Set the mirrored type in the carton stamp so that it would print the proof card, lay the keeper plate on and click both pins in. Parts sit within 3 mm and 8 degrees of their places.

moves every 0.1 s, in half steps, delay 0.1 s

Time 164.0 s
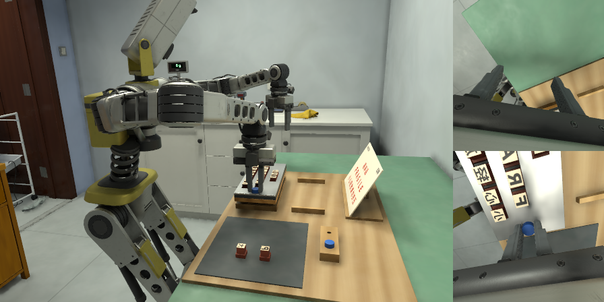C516 R515597473500600500596500473019e476526415 L549578583500600500556500417080e497540630

hold
R499500498
R501486497
R503462493
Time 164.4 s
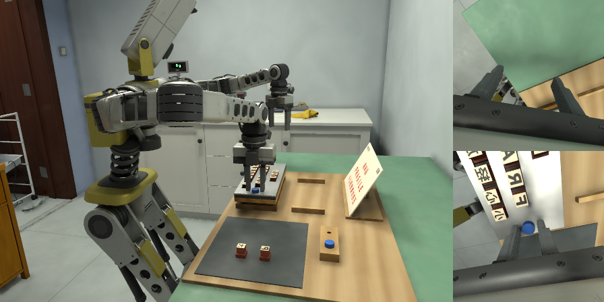C516 R515597473500600500596500473029e476526415 L549578583500600500556500417080e497540630

R517456472
R540468434500500500503
R557486406500500500505e478500481
R566498393e483504485
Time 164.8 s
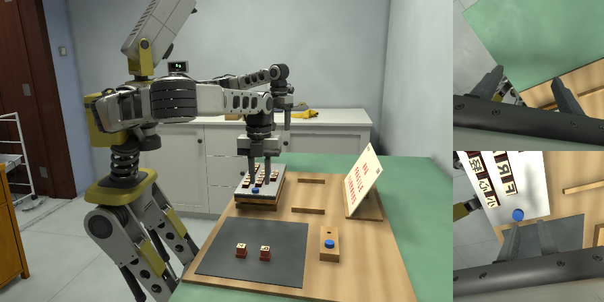C516 R520589466500600500596500473030e472524413 L549578583500600500556500417080e497540630

R566506391500500500503e492510491
R566510391
R568510389
R566512391
